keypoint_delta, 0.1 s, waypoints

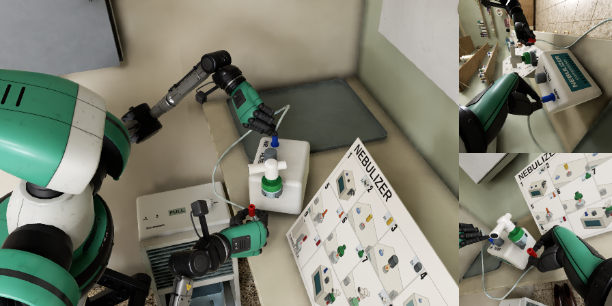R -2 761 710, 8 38 92, 100 2 -9, 2, tips 15 35 124, 16 59 125, 7 45 63, -10 43 56, -22 42 51. L 62 705 935, 75 66 -1, 4 -3 100, 0, tips 15 -38 126, 16 -54 126, 7 -45 63, -10 -43 56, -22 -42 51. Base. Camera 867, -4 64 77, 100 7 0

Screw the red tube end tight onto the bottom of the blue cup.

R500501500505499500496498501t501513496i502486495m500500500r500500500l500500500 L501499500499502500499502500t501492497i501507497m500500503r500501501l500500502 B501500500
